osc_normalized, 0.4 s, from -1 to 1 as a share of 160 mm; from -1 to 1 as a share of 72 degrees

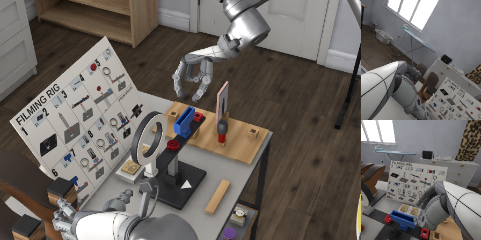R 602 -130 231, 9 51 -86, 99 -15 1, 25, tips 15 31 134, 25 71 135, 7 72 135, -11 43 71. L 617 348 330, 45 -78 -43, -83 -54 12, 104, tips 9 10 133, 25 -112 135, 6 -113 135, -11 -113 131. Base. Camera 249 893 1072, 26 -71 -65, -94 -34 0

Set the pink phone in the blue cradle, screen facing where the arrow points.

[-0.017, -0.547, -0.018, 0.011, 0.003, 0.016, 0.60, 0.004, 0.027, -0.002, -0.002, -0.014, 0.000, 0.000, -0.010, -0.001, 0.000, 0.000, 0.006, 0.001, -0.002, 0.000, 0.000, 0.000, 0.000, -1.00, 0.000, 0.000, 0.000, 0.000, 0.000, 0.000, 0.000, 0.000, 0.000, 0.000, 0.000, 0.000, 0.000, 0.000, 0.000]
